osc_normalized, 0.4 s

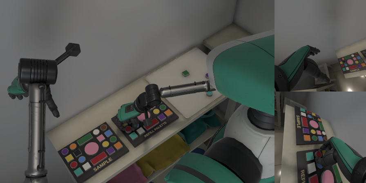R 494 -7 28, 1 0 -100, 77 64 1, 12, tips 15 28 125, 15 65 126, 7 45 63, -10 43 56, -22 42 51. L 499 262 470, 0 0 -100, -100 0 0, 96, tips 15 12 123, 21 -106 124, 4 -106 125, -13 -107 122, -28 -104 102. Base. Camera -58 442 1096, 47 -44 -77, -74 -67 -7

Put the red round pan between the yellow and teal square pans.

[-0.002, -0.003, 0.017, 0.000, 0.000, 0.000, 0.70, -0.011, -0.095, 0.020, -0.011, 0.082, 0.024, 0.000, 0.000, 0.000, 0.000, 0.000, 0.000, 0.000, 0.000, 0.000, 0.000, 0.000, 0.000, 0.000, 0.000, 0.000, -1.00, 0.000, 0.000, 0.000, 0.000, 0.000, 0.000, 0.000, 0.000, 0.000, 0.000, 0.000, 0.000, 0.000, 0.000, 0.000, 0.000, 0.000, 0.000]
